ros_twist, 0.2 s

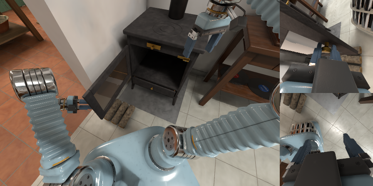R 317 -362 815, 0 0 -100, 0 -100 0, 94. L 445 160 468, -12 -92 -37, -42 39 -82, 28. Camera 39 -24 1067, 53 -19 -82, -33 -94 0

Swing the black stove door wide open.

right_twist: {linear: {x: 0.000, y: 0.000, z: 0.000}, angular: {x: 0.00, y: 0.00, z: 0.00}}
right_gripper: {position: 0.094}
left_twist: {linear: {x: 0.152, y: 0.137, z: 0.001}, angular: {x: 0.30, y: -0.35, z: 0.22}}
left_gripper: {position: 0.000}
